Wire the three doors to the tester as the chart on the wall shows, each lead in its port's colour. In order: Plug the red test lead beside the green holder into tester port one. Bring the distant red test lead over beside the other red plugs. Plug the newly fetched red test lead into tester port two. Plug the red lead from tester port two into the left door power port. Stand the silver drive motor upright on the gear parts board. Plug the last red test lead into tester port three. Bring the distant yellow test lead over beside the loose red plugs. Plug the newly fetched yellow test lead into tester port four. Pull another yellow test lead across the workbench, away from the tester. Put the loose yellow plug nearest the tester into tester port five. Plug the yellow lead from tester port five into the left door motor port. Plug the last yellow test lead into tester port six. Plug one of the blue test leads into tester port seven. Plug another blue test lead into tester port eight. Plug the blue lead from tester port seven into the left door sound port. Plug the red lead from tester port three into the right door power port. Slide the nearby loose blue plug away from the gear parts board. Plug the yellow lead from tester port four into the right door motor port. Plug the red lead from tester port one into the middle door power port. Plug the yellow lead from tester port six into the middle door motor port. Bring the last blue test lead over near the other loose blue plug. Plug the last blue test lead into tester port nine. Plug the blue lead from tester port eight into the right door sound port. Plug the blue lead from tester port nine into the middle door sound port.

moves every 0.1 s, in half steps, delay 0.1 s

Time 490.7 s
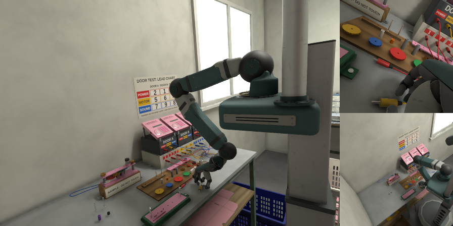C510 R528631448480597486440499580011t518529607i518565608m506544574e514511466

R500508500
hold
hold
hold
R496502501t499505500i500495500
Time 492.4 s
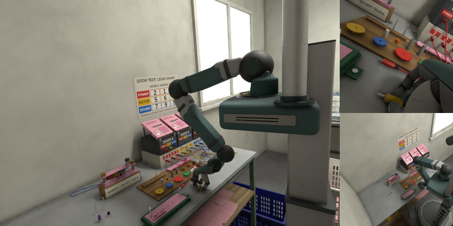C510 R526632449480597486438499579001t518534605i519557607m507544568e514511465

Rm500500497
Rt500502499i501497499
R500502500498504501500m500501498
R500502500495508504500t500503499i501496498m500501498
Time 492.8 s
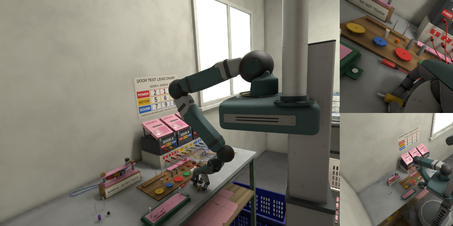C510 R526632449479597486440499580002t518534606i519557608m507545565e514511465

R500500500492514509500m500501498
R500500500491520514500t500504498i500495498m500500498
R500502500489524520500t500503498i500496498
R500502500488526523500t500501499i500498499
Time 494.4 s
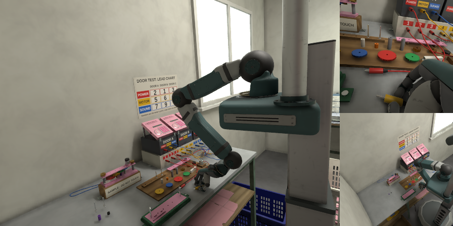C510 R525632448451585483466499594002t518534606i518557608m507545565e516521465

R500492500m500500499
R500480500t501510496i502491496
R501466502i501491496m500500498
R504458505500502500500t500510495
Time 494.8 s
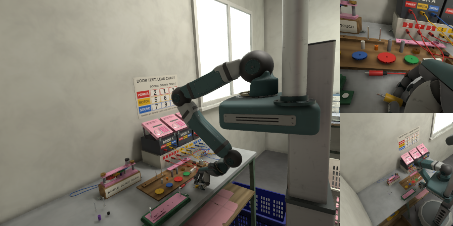C510 R525627448451585483466499594000t518535606i520556608m507545563e516518465

R513460515499510498500
R522464528496518498500
R535462546495528497500
R547460560493536495500
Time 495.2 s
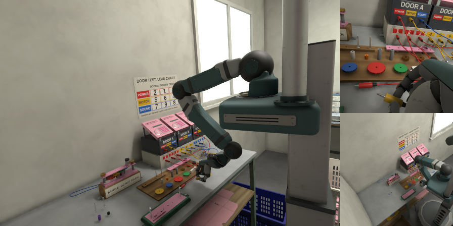C510 R530618456450586488481503598000t518535606i519556608m507545563e520510474

R555458569492542497500t501511494i501491495
R557456572492544497500t502513493i502489494
R557456572490542495500t502515491i502487492
R556456570489540496500t502517490i502485491
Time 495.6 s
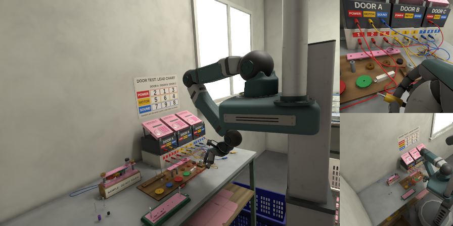C510 R542609471450587497512510599000t518535606i521556607m507545563e538496490

R555456572487538498500t503519488i501484489
R556456573486536496500t503520487i502482488
R557456575485534498500
R556454573485534498500
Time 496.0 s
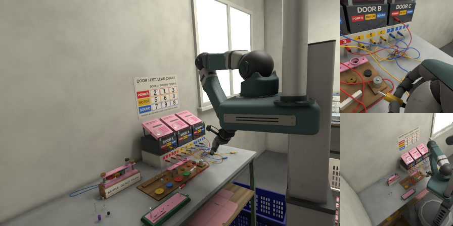C510 R551601484451587501534518592000t518536606i519556607m507545563e557474496

R556454573483532499500
R556454573483530499500
R553454576487528501500
R551454577491526502500
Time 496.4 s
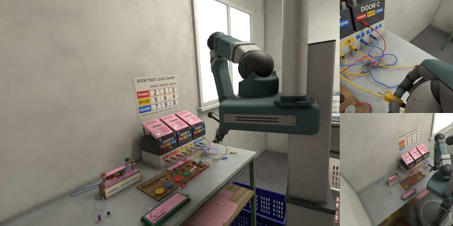C510 R563591502451587503555529578000t518536606i519556607m507545563e572453491

R550454579494524502500i503483489
R550452576495524504500t502519488
R550452576495524504500t502516490i503485491m500501499
R549454577495522504500t501512493i501489494m500501498
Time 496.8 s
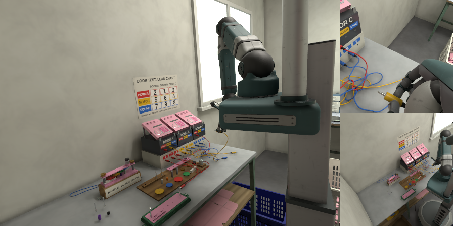C510 R573581518449586508567533566000t518536606i519556608m507545562e581441483

R538466583497518505500t501509495i501492496
R526480591497516505500
R515494596495514507500t502510494i498491495m500500501
R507504597494512505500t502512492i501489493
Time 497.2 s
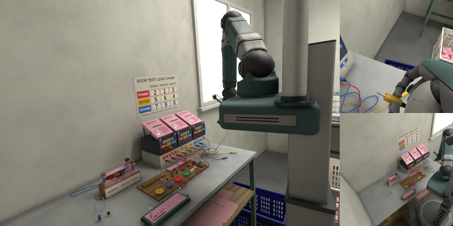C510 R577577535447584511572538558000t518536606i520556608m507546561e585439482

R498516595494510505500t502515491i502487492
R490528589492510507500t502517489i501485490
R475544578490508506500t502518488i502484489
R460560561486506505500t502520487i504482488m500499500
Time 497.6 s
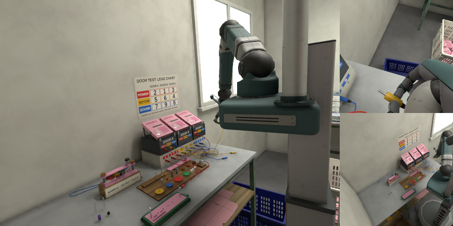C510 R574583553444583509574545550000t519536605i519556607m507546562e583450490

R454572551486504505500
R453576546490502504500
R457568542494498502500
R461556537496496501500
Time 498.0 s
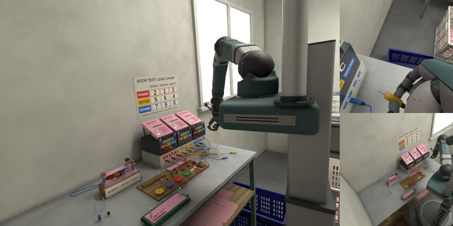C510 R564598563442582502574551545000t519536605i519556607m507545562e578467498

R468538530498496501500
R476524524501496502500
R486512515t502519488i504483489
Rt501515491i503486492m500501500
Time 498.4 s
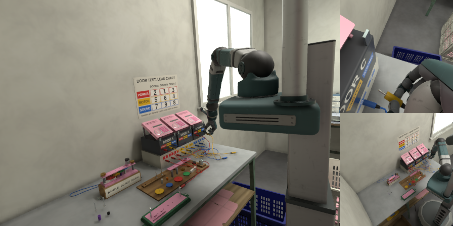C510 R559604568442582500572551546000t519536606i519556608m507545562e575476500

R500500503t501511494i502490495m500501499
Rt501509495i502492496
R500500500500500500500
Rm500499501
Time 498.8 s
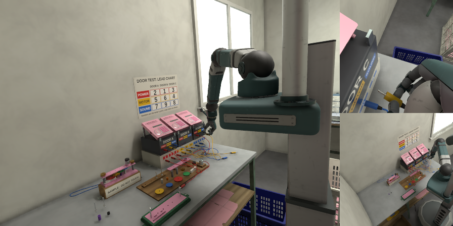C510 R559604569442582501572551546000t519536606i520556608m507546561e575476500

hold
hold
R497500500496496498500
R496500501492492497500
R493500501485484495500
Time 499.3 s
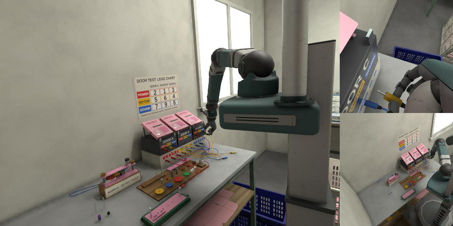C510 R558604568443582497572552547000t519536606i520556608m507545562e574476500

R490500504481478493500
R487500503479478494500
R489502502480480496500
R488500505486486496500
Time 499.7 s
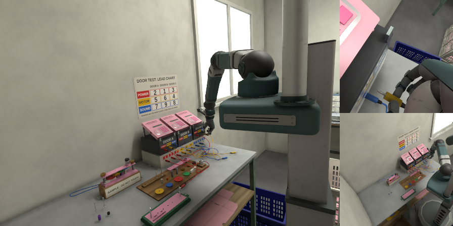C510 R556604568448582477566556550000t519536606i520556608m507545562e573482501

R489500509
R492500507497498500500
hold
hold
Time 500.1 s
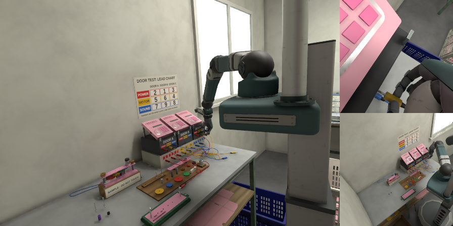C510 R555604569450582472565557550000t519536606i520556608m507545562e572485502

hold
R500498503497502500500
R498498504494502500500
R497500505494502500500
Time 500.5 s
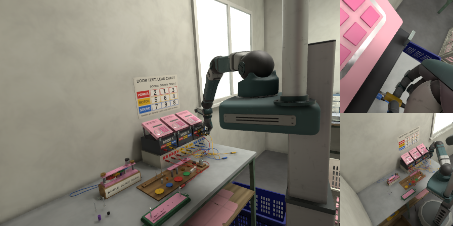C510 R555604569450581471566558548000t519536606i520556608m507545562e572486502

R497500505
R495500504
R495498504
R495500504
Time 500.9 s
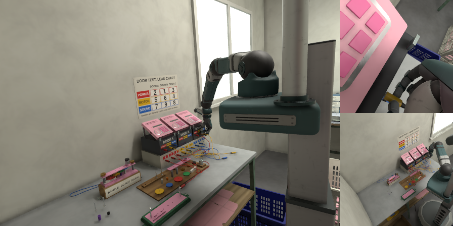C510 R554604570449581470566559547000t519536606i520556608m507545562e572488502

R495500504t501511494i501489493
Rt501513493i501487492
Rt502515491i501485490
Rt502511494i500489493
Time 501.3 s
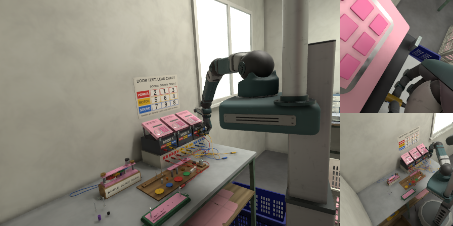C510 R554604571449581470566558547000t518536606i520556608m507545562e572489502

Rt502509495i500491495
Rt502510495
Rt502511494
R498498501497500500500t502509496i502492496
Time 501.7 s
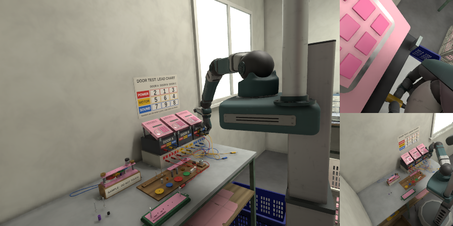C510 R554604571449581470566558547000t518535606i519556608m507545562e572488502

R497498503494500500500t502511494i502490494
R495498504t502513493i502488493
R494500505t503515491i503486491
Rt503517490i503484490
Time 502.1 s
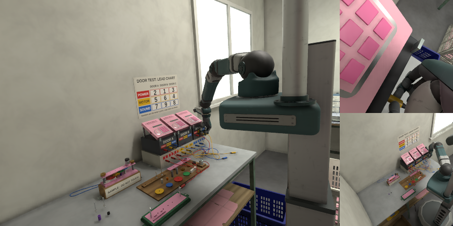C510 R553604571450580468566559546000t517536606i519556608m507545562e571490502

Rt503519488i503483488
Rt504520488i504482488
hold
R498500504
R495500507494502500500
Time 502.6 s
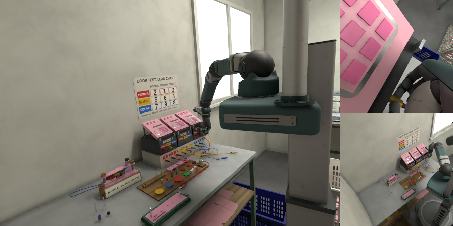C510 R553604571450580468566559546000t517536606i519556608m507545562e571490502

R491498511487502498500
R488498513
R488498513
R485498516506498500500
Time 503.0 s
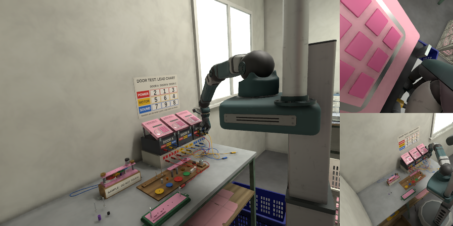C510 R552604572450579464567561542000t516536606i519556608m507545562e571496502

R482500519508498501500
R483500517510500502500t505519488i504481486
R486500515510500502500
R486500512508498501500
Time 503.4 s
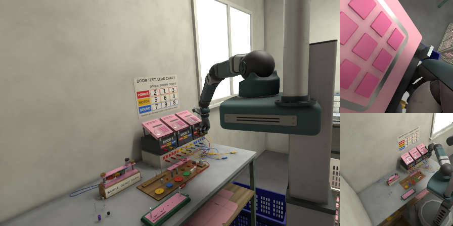C510 R551604573449580469567559545000t513537605i519556608m507545562e571494502

R488498511
hold
hold
R497498505t505513492i503486491
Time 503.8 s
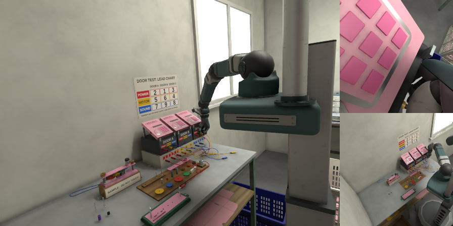C510 R551604574449581470566559546000t514537605i519556608m507545562e570493502

R498498504t501504498i500495498
R498498501t500499500i500501500
Rt500497501i500503500
Rt500495501i500506499m500500501
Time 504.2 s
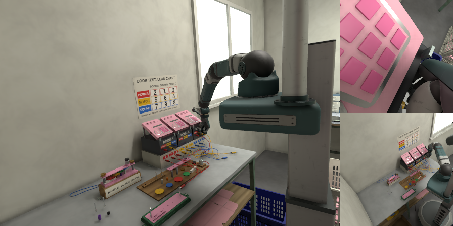C510 R551604574449581470566559547002t513535606i518558609m507545562e570492502

Rt502491501i499508499m500499505
Rt503495501m500498507
R500500500t503498500i499503500m500498508
R506494500500502500500t502501500m500500506
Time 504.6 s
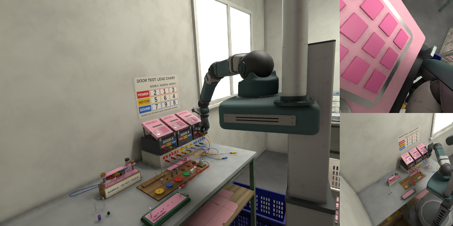C510 R550604574449581470566559547011t516528607i517566608m507542571e570493502

R515482502500504500500i500499500m500501504
R528470499500504500500t501500500
R540462489500506500500t501500500m500500502
R542464482500508500500
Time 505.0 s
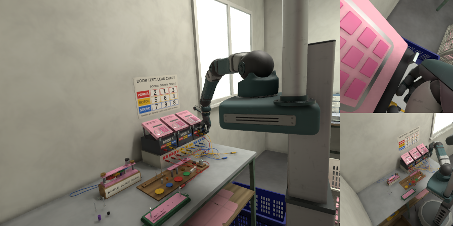C510 R557598573448581473568559544011t517529607i517565608m507543574e573486502

R535470480500506500500
R522482486
R510492494
hold
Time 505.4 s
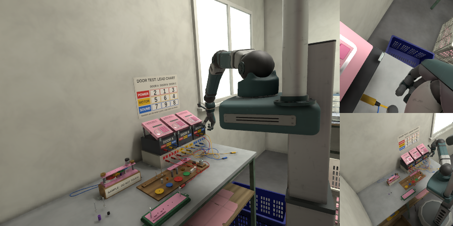C510 R561594570448581474569558543010t517529607i517565608m507543574e576478501

hold
R509492489500502500500t499494500i499506500
R518482479500504500500t498485505i498517506
R526470466t498482513i498520516
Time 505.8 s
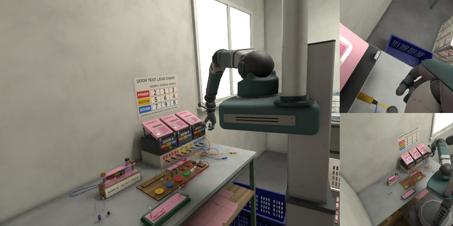C510 R563593568447581474569558542020t517523608i516572610m507543574e577475500

R530466455503500500500t499482515
R529458435510492499500
R523454414516484500500i500503502
R509460394519478497500
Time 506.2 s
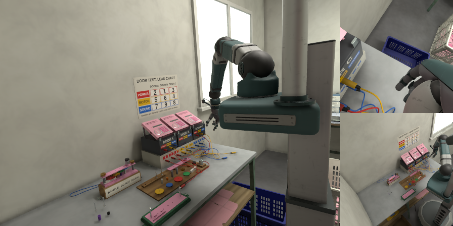C510 R568585556449583477567555549045t516505623i515587624m507543574e580457494

R493472382516474497500t500499500
R476486375513474497500t500499500
R465498374511474498500
R456506374511472498500
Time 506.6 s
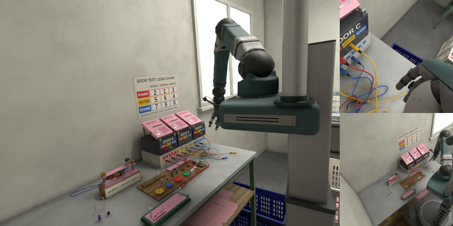C510 R565581530455586479557547567047t516504623i515589624m507543574e577442484

R450510376511468498500
R442516381511464498500
R434522388511462498500
R427530391510458499500
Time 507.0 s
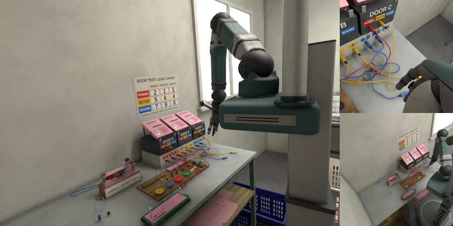C510 R554584505462589476539539584047t516504623i515589624m507543574e569439481

R421534394510454499500
R419536395510450499500
R419536395511448501500
R420538400511448501500
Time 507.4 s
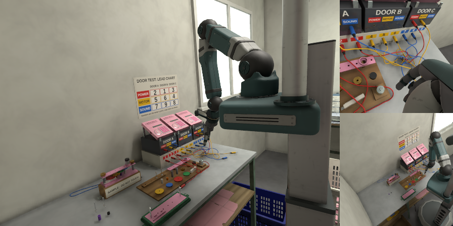C510 R538592481474592472503530595047t516504623i515589624m507543574e551447481

R421542407510450502500
R424546413508452503500
R425550417508452503500
R425554420510450505500
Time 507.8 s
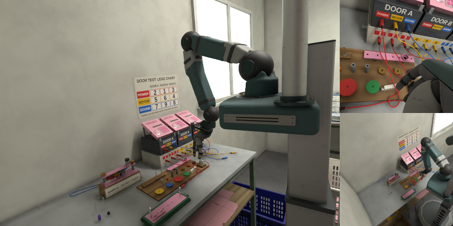C510 R524602464483594471468523592047t516504623i515589624m507543574e529461474

R427554423510452505500
R438552432507460505500
R450548446505470503500
R470544468503482503500
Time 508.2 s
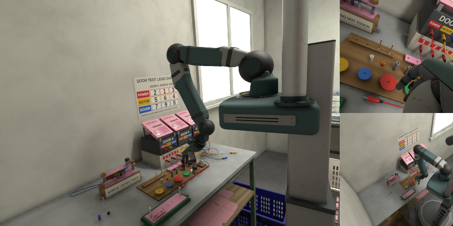C510 R514611453489595472446518582047t516504623i515589624m507543574e513474462

R485538486501492502500
R495522494
R497508497
hold
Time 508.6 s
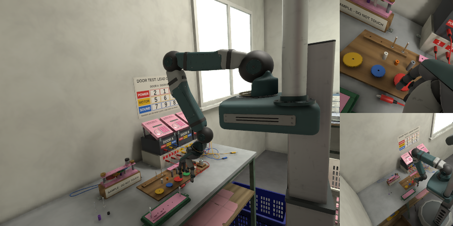C510 R512616451489595472443517580047t516504623i515589624m507543574e510479460

hold
R500508503
R501518502
R501526502
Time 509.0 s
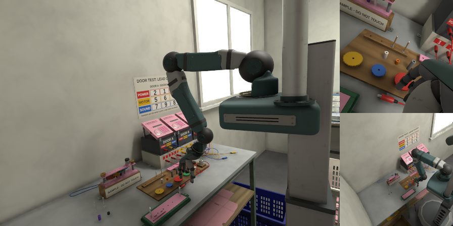C510 R512618451489595472443517580047t516504623i515589624m507543574e510481461

R501530502
R503526500
R506520498
R506514495
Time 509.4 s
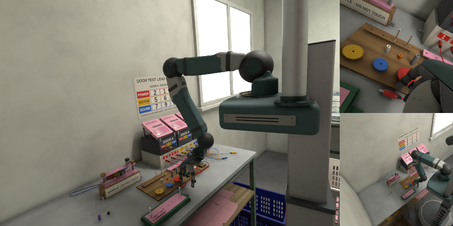C510 R513624451489595472443517580047t516504623i515589624m507543574e510487461

R509512492
R514508488i500501500
R517502486500498500500
R514494485
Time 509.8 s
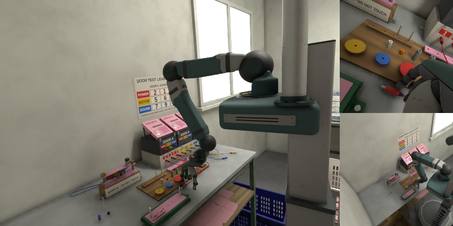C510 R515625448489595472442517580047t516504623i515589624m507543574e509490461

R509488489
R505482496
R502482499
R500488500
